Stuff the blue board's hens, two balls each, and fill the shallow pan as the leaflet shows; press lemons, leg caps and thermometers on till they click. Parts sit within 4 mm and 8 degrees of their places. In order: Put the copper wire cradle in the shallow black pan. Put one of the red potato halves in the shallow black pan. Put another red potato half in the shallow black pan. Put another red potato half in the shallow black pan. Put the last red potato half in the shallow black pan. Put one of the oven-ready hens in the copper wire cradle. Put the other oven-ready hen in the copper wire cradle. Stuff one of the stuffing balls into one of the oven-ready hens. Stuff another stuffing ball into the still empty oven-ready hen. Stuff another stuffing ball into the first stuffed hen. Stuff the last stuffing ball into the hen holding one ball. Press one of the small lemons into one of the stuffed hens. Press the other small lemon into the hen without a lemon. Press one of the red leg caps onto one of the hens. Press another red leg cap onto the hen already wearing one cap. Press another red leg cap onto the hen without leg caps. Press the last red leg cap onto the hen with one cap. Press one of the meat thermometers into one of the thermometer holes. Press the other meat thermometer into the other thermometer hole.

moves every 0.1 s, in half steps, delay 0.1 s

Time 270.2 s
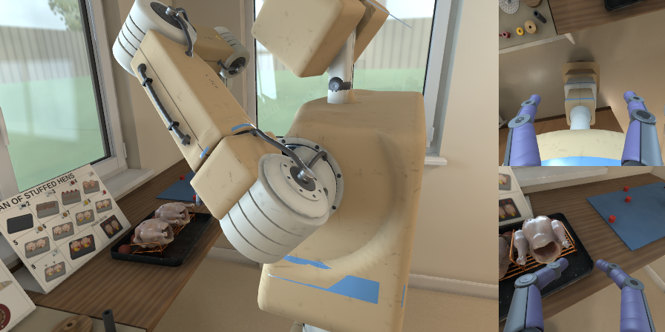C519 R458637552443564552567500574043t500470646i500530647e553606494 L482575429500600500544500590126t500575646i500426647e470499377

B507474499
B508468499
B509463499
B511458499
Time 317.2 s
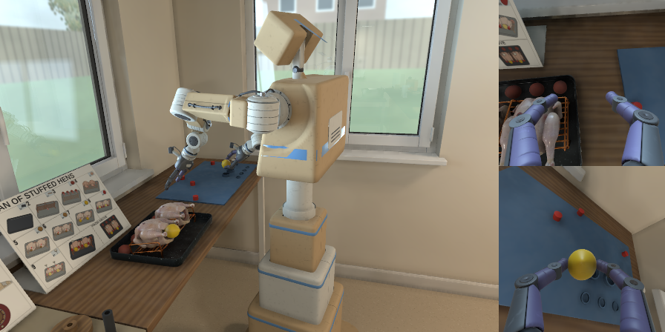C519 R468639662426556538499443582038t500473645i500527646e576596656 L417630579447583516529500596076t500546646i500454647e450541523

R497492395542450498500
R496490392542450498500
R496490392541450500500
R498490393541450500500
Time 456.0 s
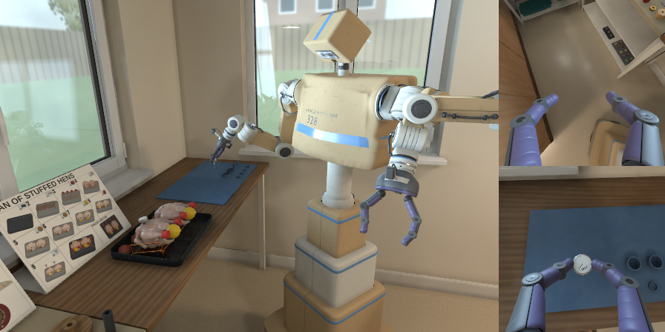C519 R451627646448583520536500593024t500480645i500521646e539611646 L576603418466583457421500562075t500546646i500454647e648538434

R468486386496484500500
R468486388496486500500
R468486386495486497500
R468486386495484497500
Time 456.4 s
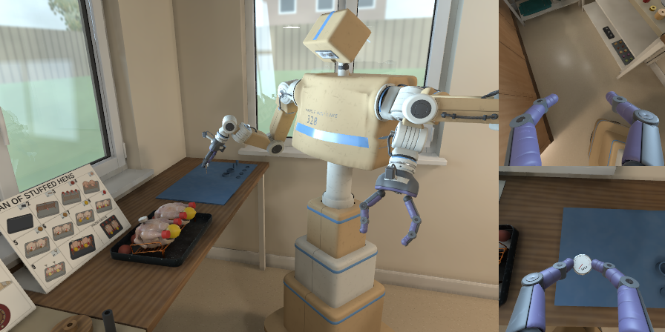C519 R444625620447584514526501596024t500480645i500521646e524608646 L576603418466583457421500562075t500546646i500454647e648538434

R468486388495484497500
R468486386495484497500
R467486387497486498500
R467486387497486498500
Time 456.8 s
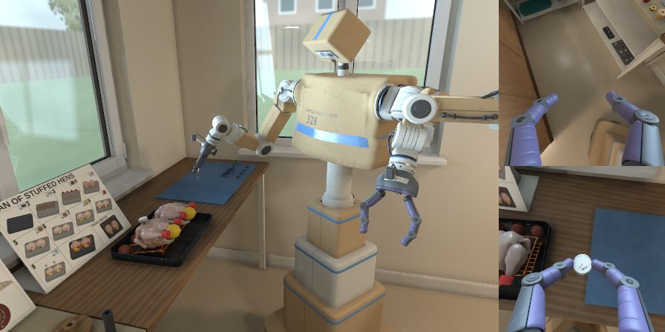C519 R437623595448585507516502599024t500480645i500521646e510606632 L575603418466583457421500562075t500546646i500454647e649538434

R467486387497484498500
R467486387495484497500
R467486387495486497500
R467486390497486498500
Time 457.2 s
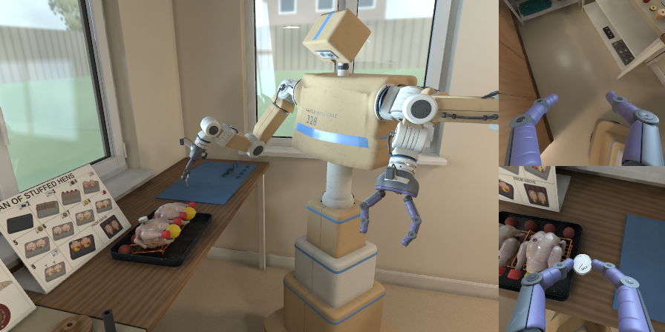C519 R430621570450587500506504600024t500480645i500521646e501600614 L575603418466583457421500562075t500546646i500454647e649538434

R469486396496486500500
R474488407496488500500
R480490429497490501500
R487492454497492501500
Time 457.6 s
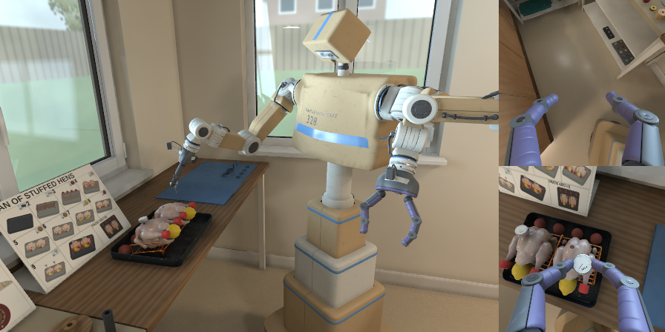C519 R424619550452587494497505600024t500480645i500521646e497593598 L576603418466583457421500562075t500546646i500454647e649538434

R494494478
hold
R501498503
hold
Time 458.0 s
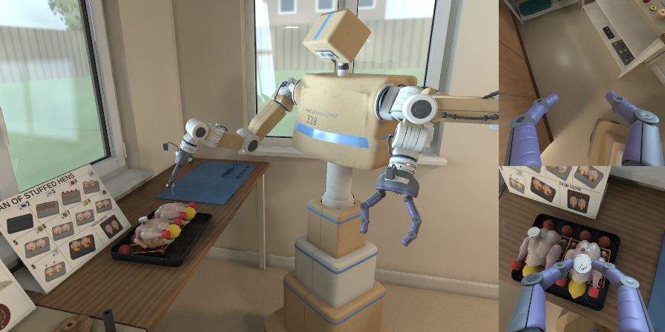C519 R423619546451587493496506600024t500480645i500521646e496591596 L576603418466583457421500562075t500546646i500454647e649538434

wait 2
R500498504
R497498505
hold
R500498504
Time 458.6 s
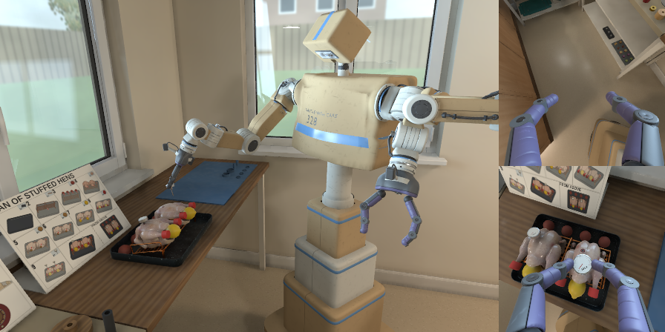C519 R423619547452587493496506600024t500480645i500521646e496591596 L576603418466583457421500562075t500546646i500454647e649538434

hold
hold
R485506503t500523490i500465483
R468516500t500524489i500464482
R456524501
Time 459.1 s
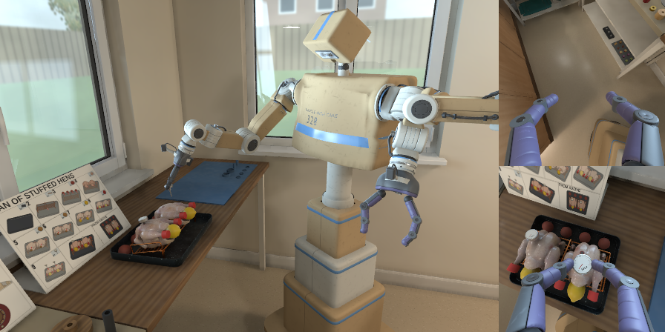C519 R419621546452587493496506600024t500480645i500521646e496589594 L576603418466583457421500562075t500546646i500454647e649538434

R454530500500502500500
R468532500
R488532500t500526487i500461479
R501526503t500528486i500459477
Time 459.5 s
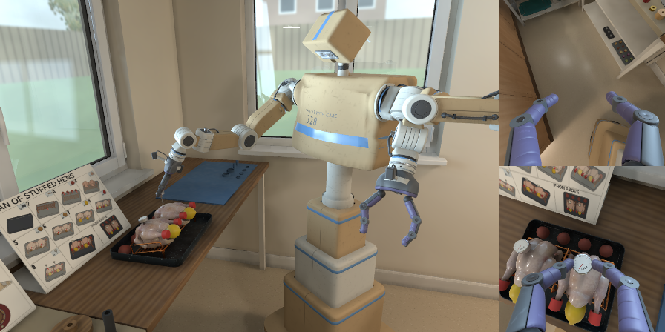C519 R412628546452587493497506600024t500480645i500521646e494585591 L575603418466583457421500562075t500546646i500454647e649538434

R505516503i500458476
R505508503t500528486
R503502504
hold
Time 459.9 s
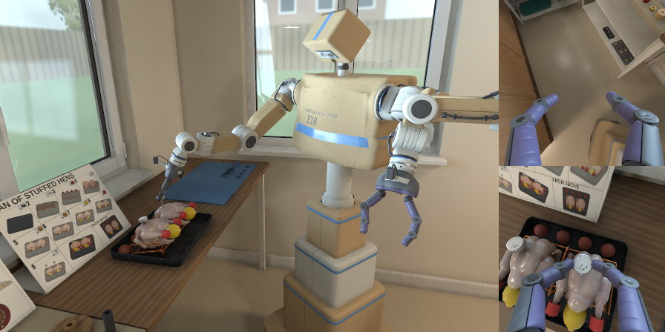C519 R412631546452587493497506600024t500480645i500521646e495586591 L576603418466583457421500562075t500546646i500454647e649538434

hold
hold
hold
R503506504
R505514503
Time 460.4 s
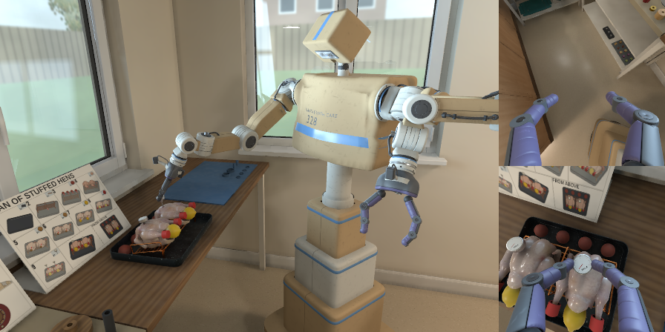C519 R412632546452587493497506600024t500480645i500521646e495587591 L576603418466583457421500562075t500546646i500454647e649538434

R506518501
R508520502
R507520504
R508520502
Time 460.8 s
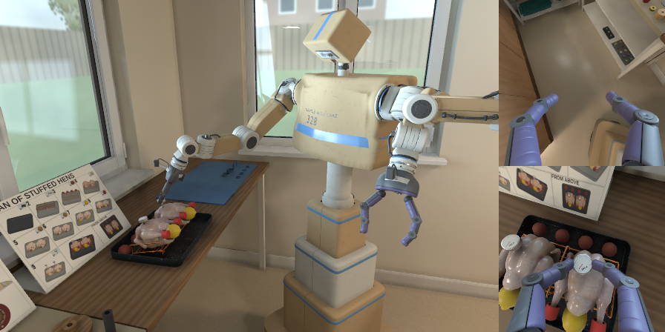C519 R413634545451587493497506600024t500481645i500521646e496587591 L576603418466583457421500562075t500546646i500454647e649538434

R508520502
R510520503
R508514502
R507512504
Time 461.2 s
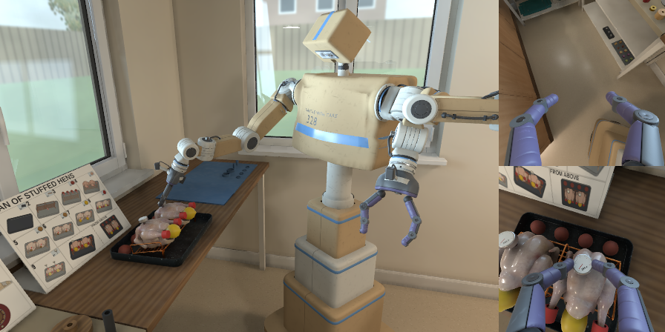C519 R413637545451587493497506600024t500481645i500521646e496588591 L575603418466584457421500562075t500546646i500454647e649538434

hold
hold
hold
R507506504t500523490i500464483
R505502503t500515494i500475490
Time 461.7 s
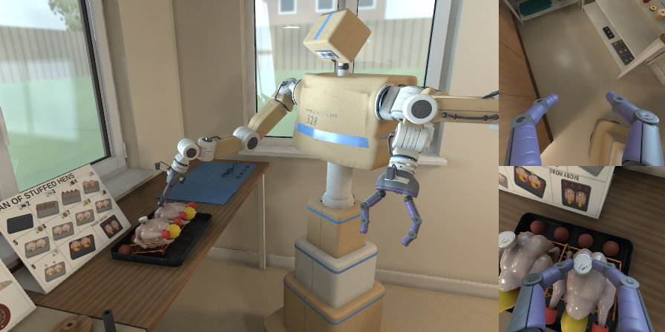C519 R413637545451587493497506600024t500481645i500521646e496588591 L576603418466583457421500562075t500546646i500454647e649538434

R504498505t500505499i500491498
R503496504t500499500i500499500
R503496504t500501500i500499500
Ri500499499
